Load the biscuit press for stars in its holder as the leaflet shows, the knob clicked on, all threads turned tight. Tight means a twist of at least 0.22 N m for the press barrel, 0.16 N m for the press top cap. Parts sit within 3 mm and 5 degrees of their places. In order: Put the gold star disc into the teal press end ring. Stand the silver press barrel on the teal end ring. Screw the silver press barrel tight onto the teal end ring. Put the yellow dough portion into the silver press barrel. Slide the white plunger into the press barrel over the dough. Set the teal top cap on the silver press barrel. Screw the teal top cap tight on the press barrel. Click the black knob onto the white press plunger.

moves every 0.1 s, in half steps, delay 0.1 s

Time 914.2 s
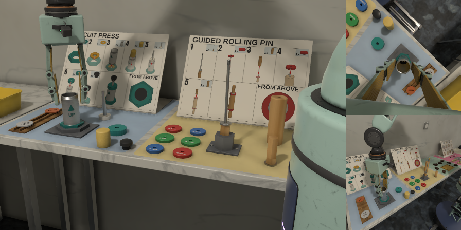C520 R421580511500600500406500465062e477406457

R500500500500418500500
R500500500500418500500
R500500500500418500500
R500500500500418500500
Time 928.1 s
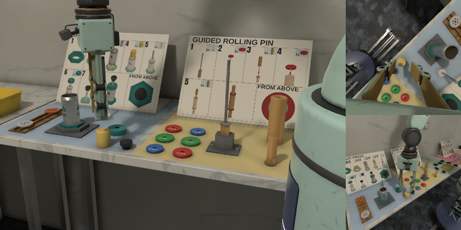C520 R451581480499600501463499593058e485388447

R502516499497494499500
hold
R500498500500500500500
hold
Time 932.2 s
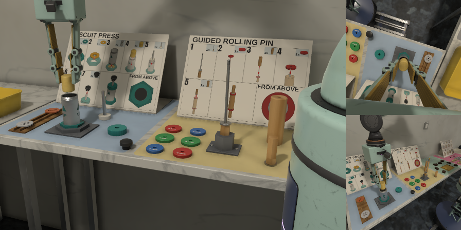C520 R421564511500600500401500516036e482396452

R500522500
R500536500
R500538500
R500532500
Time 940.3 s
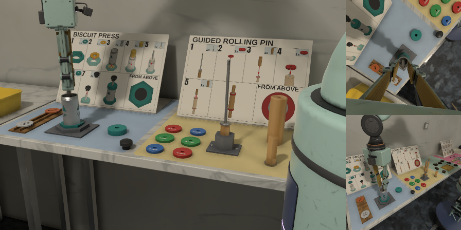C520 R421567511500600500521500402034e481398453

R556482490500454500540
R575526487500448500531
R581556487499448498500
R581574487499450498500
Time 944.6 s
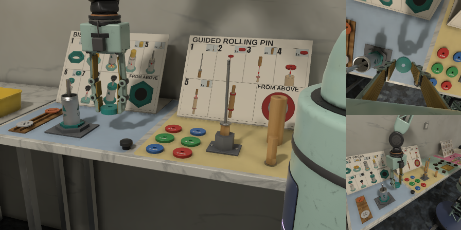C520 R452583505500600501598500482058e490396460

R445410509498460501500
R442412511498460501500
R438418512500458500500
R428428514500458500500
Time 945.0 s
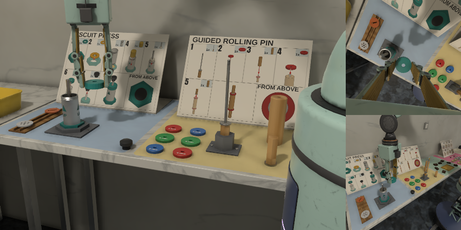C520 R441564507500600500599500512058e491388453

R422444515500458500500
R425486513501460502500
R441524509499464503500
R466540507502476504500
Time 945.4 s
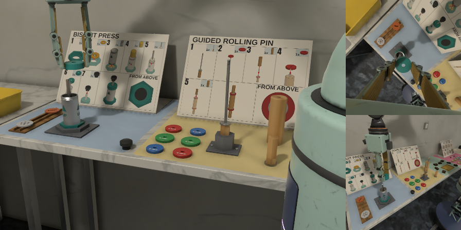C520 R426552510501600500591499541058e487388449

R488534503502486504500
R498518501
hold
hold
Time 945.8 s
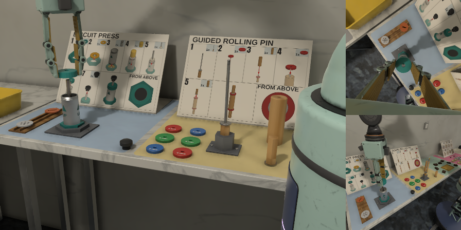C520 R421559511500600500585500552058e483393451

hold
R498516501
R498528501
R498534501
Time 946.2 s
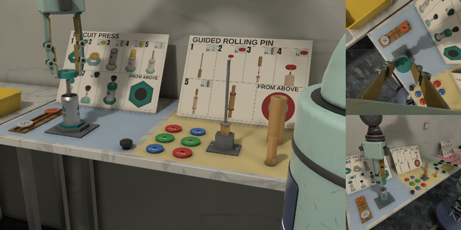C520 R421559511500600500585500552058e483394451

R500528500
R500534500
R502544499
R502544499
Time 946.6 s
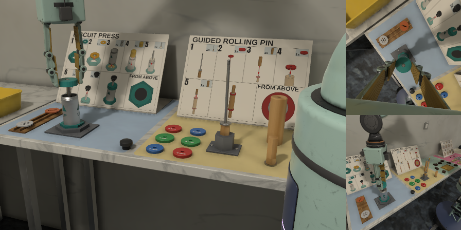C520 R421566511500600500585500552058e481398453

R502534499
R502522499
R500518500
R500510500
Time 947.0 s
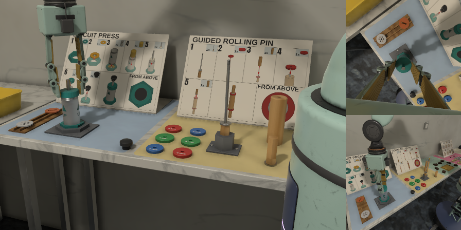C520 R422574511500600500585500552058e479402455

hold
hold
R500504500500534500500
R500504500500568500500
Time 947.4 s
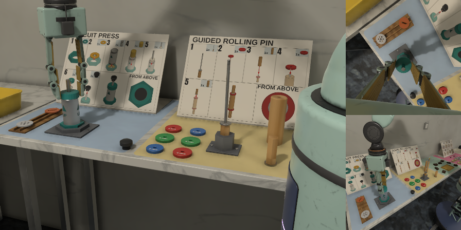C520 R421575511500600500586500550058e478402456

R500504500500584500500
R500504500500586500500
R500504500500586500500
R500504500498586501500
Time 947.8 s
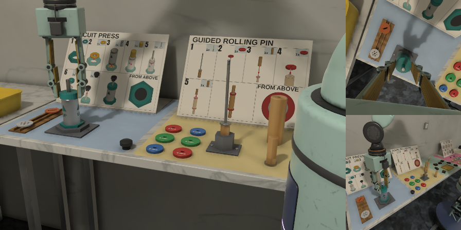C520 R421575511500600500600500492058e478403456

R500504500500586500500
R500504500500586500500
R500504500500586500500
R500504500500586500500
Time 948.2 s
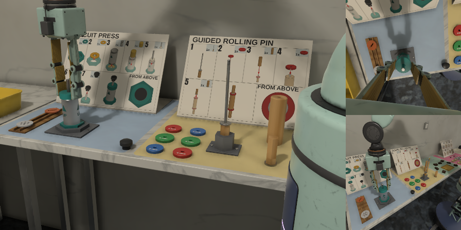C520 R421575511500600500576500436058e478403456

R500504500500586500500
R500504500500586500500
R500504500500586500500
R500504500501586502500
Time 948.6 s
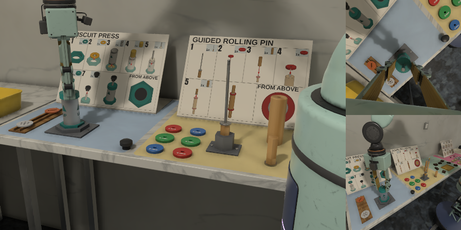C520 R421575511500600500524500403058e478403456

R500504500501586502500
R500504500500586500500
R500504500500586500500
R502504499500586500500
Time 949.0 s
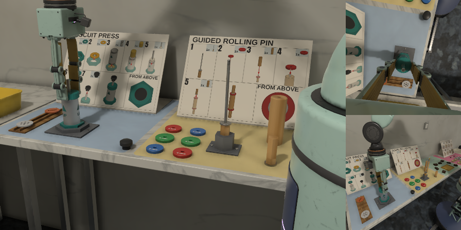C520 R421575511500600500463500407058e478403456

R502504499500586500500
R500504500500586500500
R502504499500586500500
R502504499500586500500
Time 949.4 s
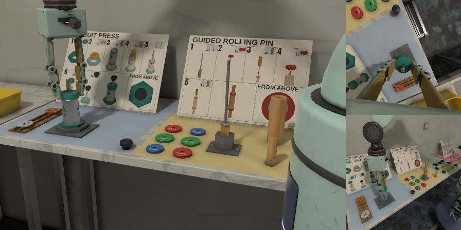C520 R421575511500600500416500446058e478403456

R502504499500586500500
R499504498500586500500
R499504498498586501500
R502504499498586501500
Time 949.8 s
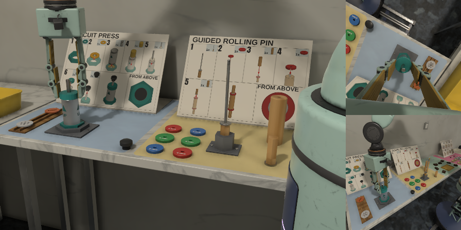C520 R421575511500600501400500505058e478403456

R502504499500586500500
R501504497500586500500
R499504498500586500500
R500504500498586501500
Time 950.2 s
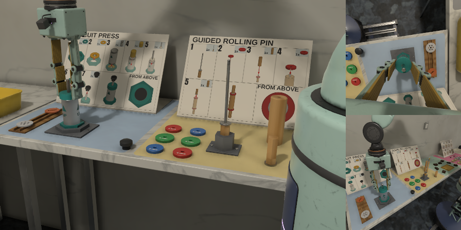C520 R422575511500600500422500563058e478403456

R499504498500586500500
R499504498501586502500
R499504498500586500500
R500504500500586500500
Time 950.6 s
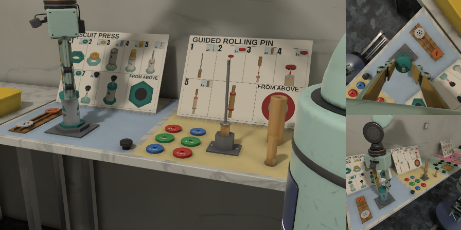C520 R422575511500600500473500596058e478403456

R499504498500586500500
R499504498501584502500
R499504498501570502500
R500502500500552500513
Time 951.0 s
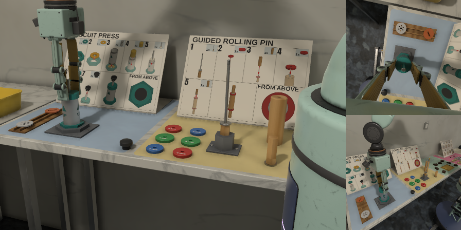C520 R422575511500600500533500594058e478403456

R500502500500530500500
hold
R500502500500502500500
R500500500500494500500
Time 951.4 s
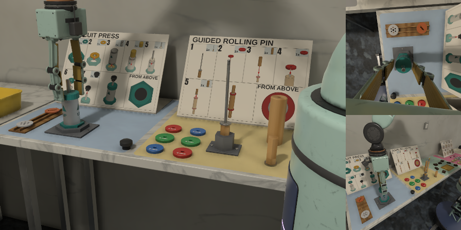C520 R422576511500600500550500587071e478403456

R500500500500466500500
R500498500500436500500
R500500500500420500500
R500500500500416500500
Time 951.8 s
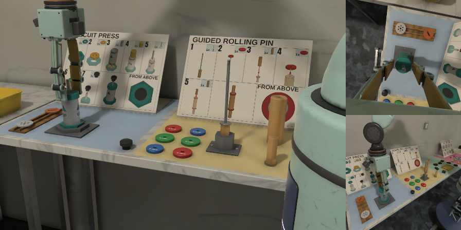C520 R422576511500600500521500598071e478403456

R500500500500416500500
R500500500500418500500
R500500500500418500500
R500500500500418500500
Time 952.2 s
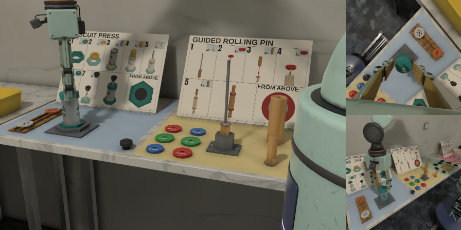C520 R422576511500600500461500592071e478403456

R500500500500418500500
R500500500500418500500
R500500500500418500500
R500500500500418500500
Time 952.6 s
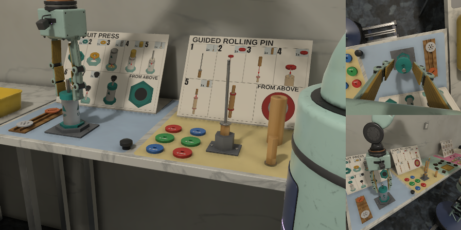C520 R422576511500600500415500553071e478403456

R500500500500418500500
R500500500500418500500
R500500500500418500500
R500500500500418500500
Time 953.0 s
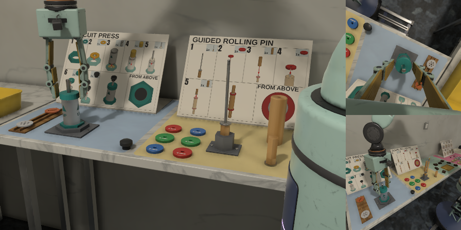C520 R422576511500600500400500495071e478403456

R500500500500418500500
R500500500500418500500
R500500500500418500500
R500500500500416500500
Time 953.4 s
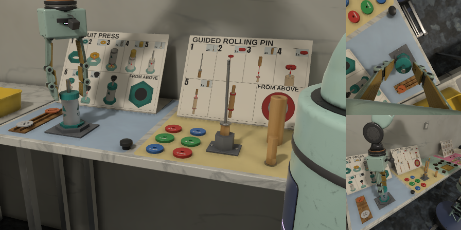C520 R422576511500600500421500439071e478403456

R500500500500416500500
R500500500500418500500
R498500501500418500500
R498500501500418500500
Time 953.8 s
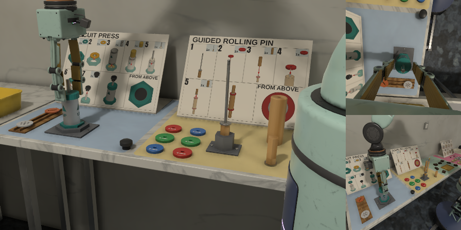C520 R422576511500600500470500405071e478403456

R500500500500418500500
R500500500501418502500
R500500500501418502500
R500500500500418500500
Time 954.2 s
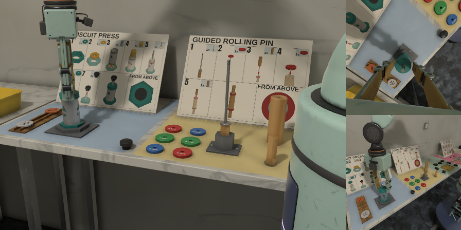C520 R421576511500600500530500405071e478403456

R500500500500418500500
R500500500500418500500
R500500500500418500500
R500500500500416500500
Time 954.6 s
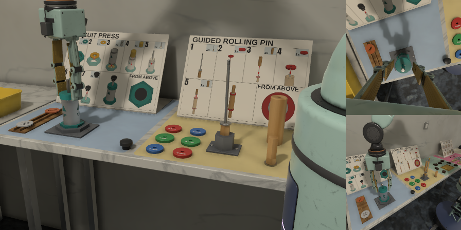C520 R421576511500600500579500439071e478403456

R500500500500418500500
R500500500500418500500
R500500500500418500500
R500500500500418500500
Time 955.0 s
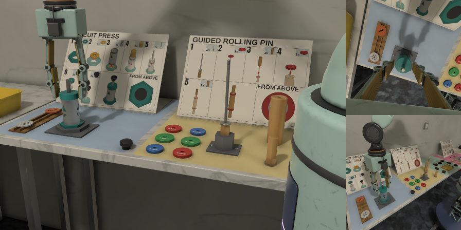C520 R421576511500600500600500495071e478403456

R500500500500418500500
R500500500501422502482
R500500500501450502500
hold
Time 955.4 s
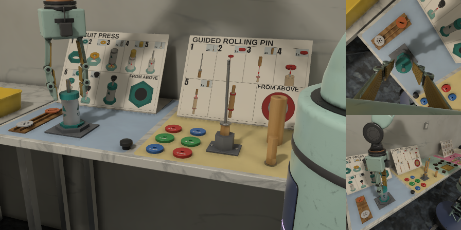C520 R421576511500600500587500550069e478403456

hold
hold
hold
hold
R500500500499500498490
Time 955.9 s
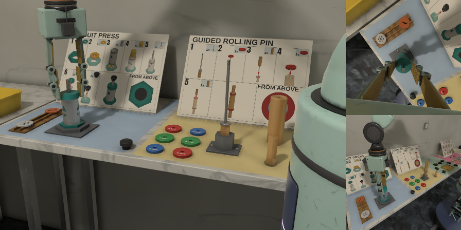C520 R421576511500600500585500552059e478403456

hold
hold
hold
hold
R500502500500534500500
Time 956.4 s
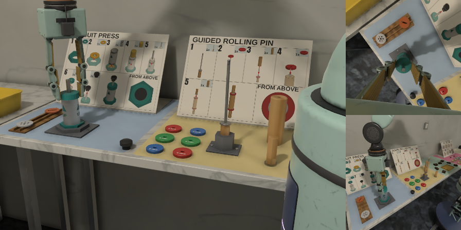C520 R421576511500600500585500552058e478403456

R500502500500570500500
R500502500500584500500
R500502500500584500500
R502502499500584500500
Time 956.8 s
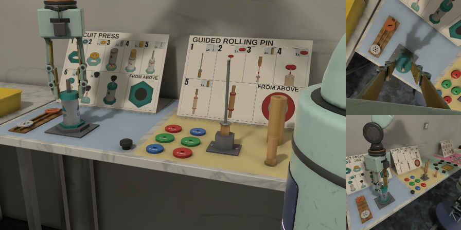C520 R421576511500600500600500508058e478403456

R502502499500586500500
R502502499500586500500
R502502499499584498500
R502502499499584498500
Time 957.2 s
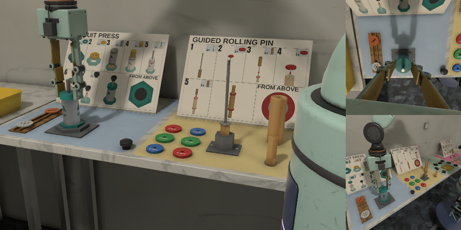C520 R421576511499600500585501448058e478403456

R502502499499584498500
R502502499500584500500
R502502499499584498500
R501502497499586498500
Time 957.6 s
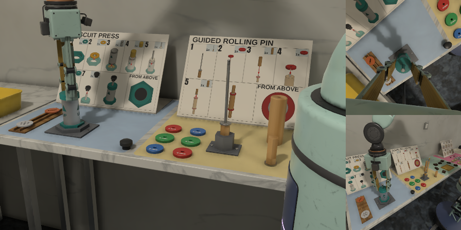C520 R421576511499600500539501408058e478403456

R501502497499586498500
R501502497498584501500
R501502497498584501500
R501502497498584501500
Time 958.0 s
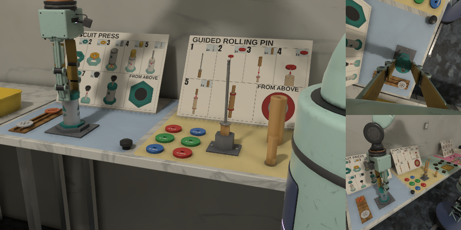C520 R422576511500600500478500403058e478403456

R501502497500584500500
R501502497497584499500
R499502498497584499500
R499502498498586501500
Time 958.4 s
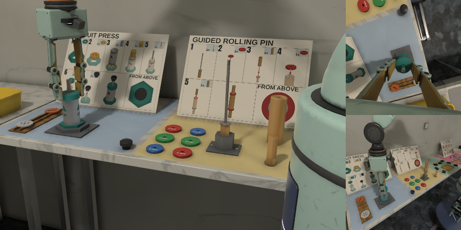C520 R422576510500600500425500434058e478403456

R499502498500586500500
R499502498500584500500
R499502498500584500500
R500502500500584500500
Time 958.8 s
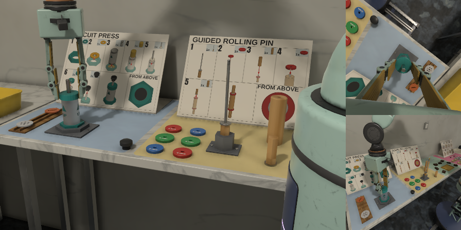C520 R421576510500600500400500490058e478403456

R500502500500584500500
R498502501498584501500
R499502498500584500500
R499502498500586500500
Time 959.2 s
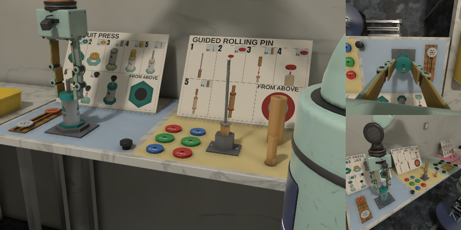C520 R421576511500600500413500550058e478403456

R499502498500586500500
R500502500498584501500
R498502501498584501500
R500502500498584501500
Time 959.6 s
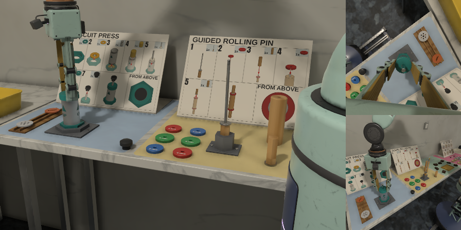C520 R421576511500600500459500591058e478403456

R499502498500584500500
R500502500500584500500
R500502500500582500500
R500502500498570501500
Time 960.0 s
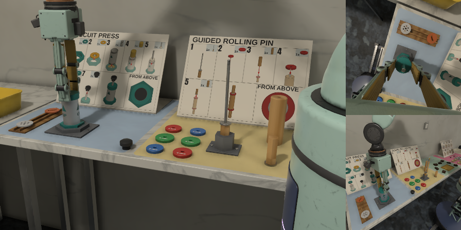C520 R421576511500600500519500598058e478403456

R500502500500552500512
R500502500500528500500
hold
hold
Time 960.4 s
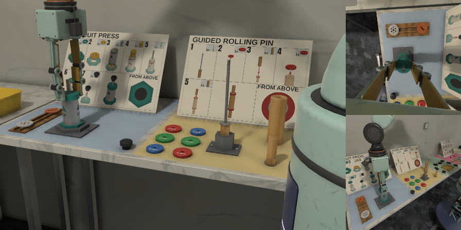C520 R421576511500600500550500587065e478403456

hold
R500498500500500500500
R500498500500494500500
R500500500500466500500
R500500500500436500500
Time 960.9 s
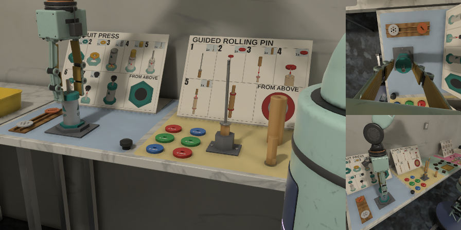C520 R421576511500600500548500588071e478403456

R500500500500420500500
R500500500500418500500
R500500500500418500500
R500500500500416500500
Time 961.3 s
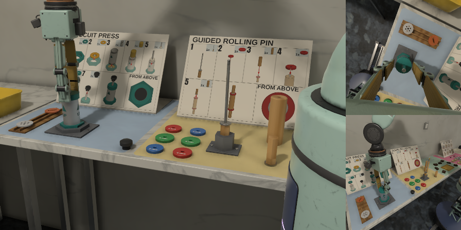C520 R421576511500600500498500600071e478403456

R500500500500416500500
R500500500500418500500
R500500500500418500500
R500500500500418500500
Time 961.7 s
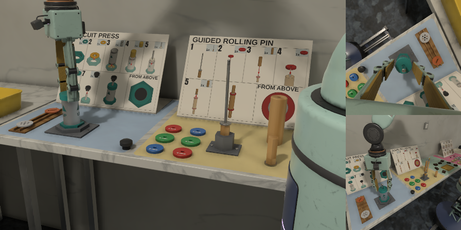C520 R421576511500600500441500580071e478403456

R500500500500418500500
R500500500500418500500
R500500500500418500500
R500500500500418500500
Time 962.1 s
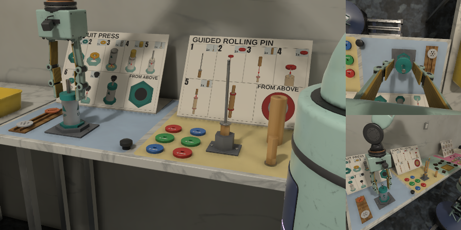C520 R421576511500600500405500532071e478403456

R500500500500418500500
R500500500500418500500
R500500500500418500500
R500500500500418500500
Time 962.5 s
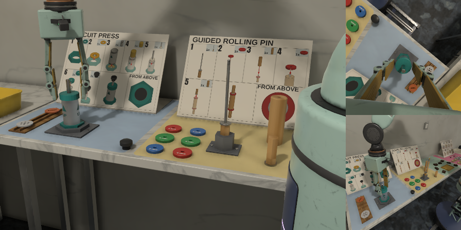C520 R421576511500600500404500473071e478403456

R500500500500416500500
R500500500500416500500
R500500500500418500500
R500500500500418500500
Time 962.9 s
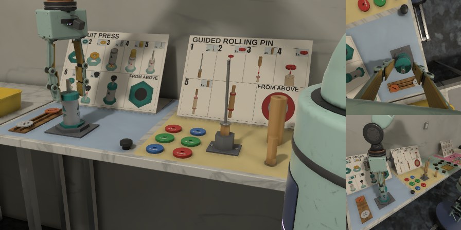C520 R421576511500600500437500422071e478404456

R500500500501418502500
R500500500501418502500
R500498500500418500500
R500500500500418500500
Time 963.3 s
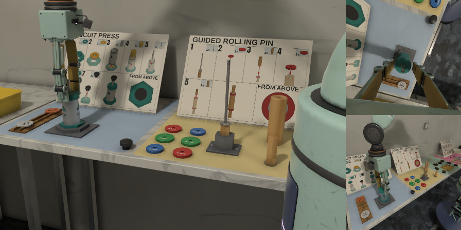C520 R421576511500600500493500400071e478403456

R500502500500418500500
R500500500500418500500
R500500500500418500500
R500500500500418500500
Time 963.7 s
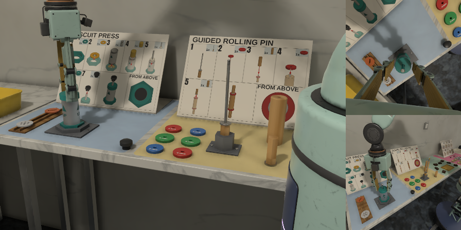C520 R421576511500600500551500414071e478403456

R500500500500416500500
R500500500500418500500
R500500500500418500500
R500500500500418500500
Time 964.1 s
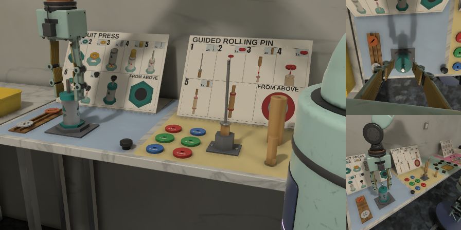C520 R421576511500600500591500458071e478404456

R500500500500418500500
R500500500501418502500
R500500500501418502500
R500498500500424500482
